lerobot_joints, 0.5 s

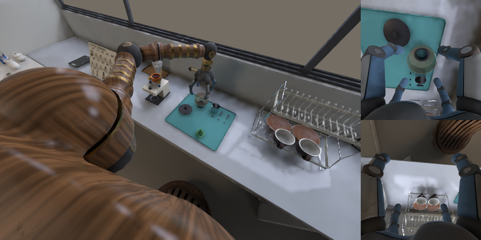R joints 102 97 -62 135 115 -104 -15, 365 -471 1302, 0 0 -100, 61 79 0, 195, tips 0 -110 179, 109 0 179, 0 109 179, -109 0 179. L joints 48 87 -95 89 87 -85 -88, 746 307 1041, -1 0 -100, 63 77 0, 122, tips 0 71 179, 71 0 179, 0 -71 179, -71 0 179. Torso joints 415. Base. Camera 95 40 1649, 47 33 -82, 57 -82 0
{"right_j1.pos": 102.1, "right_j2.pos": 97.2, "right_j3.pos": -62.0, "right_j4.pos": 134.6, "right_j5.pos": 115.4, "right_j6.pos": -104.1, "right_j7.pos": -15.2, "right_grip.pos": 100, "right_thumb_x.pos": 0.0, "right_thumb_y.pos": -109.6, "right_thumb_z.pos": 178.9, "right_index_x.pos": 109.4, "right_index_y.pos": 0.0, "right_index_z.pos": 179.0, "right_middle_x.pos": 0.0, "right_middle_y.pos": 109.4, "right_middle_z.pos": 179.0, "right_ring_x.pos": -109.4, "right_ring_y.pos": 0.0, "right_ring_z.pos": 179.0, "left_j1.pos": 48.3, "left_j2.pos": 87.2, "left_j3.pos": -95.4, "left_j4.pos": 89.2, "left_j5.pos": 87.4, "left_j6.pos": -85.0, "left_j7.pos": -88.2, "left_grip.pos": 63, "left_thumb_x.pos": 0.0, "left_thumb_y.pos": 70.8, "left_thumb_z.pos": 178.6, "left_index_x.pos": 70.7, "left_index_y.pos": -0.1, "left_index_z.pos": 179.0, "left_middle_x.pos": -0.1, "left_middle_y.pos": -70.9, "left_middle_z.pos": 178.9, "left_ring_x.pos": -70.9, "left_ring_y.pos": -0.1, "left_ring_z.pos": 178.7, "t1.pos": 415.4, "forward.pos": 0.0, "left.pos": 0.0, "turn_left.pos": 0.0}

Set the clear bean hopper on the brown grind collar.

{"right_j1.pos": 102.1, "right_j2.pos": 97.2, "right_j3.pos": -62.0, "right_j4.pos": 134.6, "right_j5.pos": 115.4, "right_j6.pos": -104.1, "right_j7.pos": -15.2, "right_grip.pos": 100, "right_thumb_x.pos": 0.0, "right_thumb_y.pos": -109.6, "right_thumb_z.pos": 178.9, "right_index_x.pos": 109.4, "right_index_y.pos": 0.0, "right_index_z.pos": 179.0, "right_middle_x.pos": 0.0, "right_middle_y.pos": 109.4, "right_middle_z.pos": 179.0, "right_ring_x.pos": -109.4, "right_ring_y.pos": 0.0, "right_ring_z.pos": 179.0, "left_j1.pos": 47.1, "left_j2.pos": 85.4, "left_j3.pos": -96.2, "left_j4.pos": 88.4, "left_j5.pos": 85.6, "left_j6.pos": -83.7, "left_j7.pos": -87.6, "left_grip.pos": 63, "left_thumb_x.pos": 0.0, "left_thumb_y.pos": 71.1, "left_thumb_z.pos": 178.6, "left_index_x.pos": 71.6, "left_index_y.pos": -0.1, "left_index_z.pos": 179.0, "left_middle_x.pos": -0.1, "left_middle_y.pos": -71.3, "left_middle_z.pos": 178.9, "left_ring_x.pos": -70.9, "left_ring_y.pos": 0.0, "left_ring_z.pos": 178.8, "t1.pos": 415.3, "forward.pos": 0.0, "left.pos": 0.0, "turn_left.pos": 0.0}
